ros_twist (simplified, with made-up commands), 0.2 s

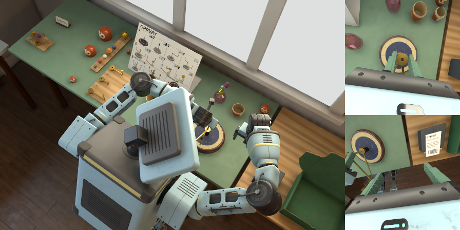R 448 -340 301, -1 0 -100, 0 -100 0, 110. L 510 -123 187, 45 -4 -89, -7 -100 1, 31. Base. Camera -224 -368 1635, 40 25 -88, 57 -82 2

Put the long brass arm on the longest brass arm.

right_twist: {linear: {x: 0.000, y: 0.000, z: 0.000}, angular: {x: 0.00, y: 0.00, z: 0.00}}
right_gripper: {position: 0.110}
left_twist: {linear: {x: 0.009, y: -0.001, z: -0.037}, angular: {x: 0.00, y: 0.00, z: 0.00}}
left_gripper: {position: 0.001}
cmd_vel: {linear: {x: 0.000, y: 0.000}, angular: {z: 0.00}}
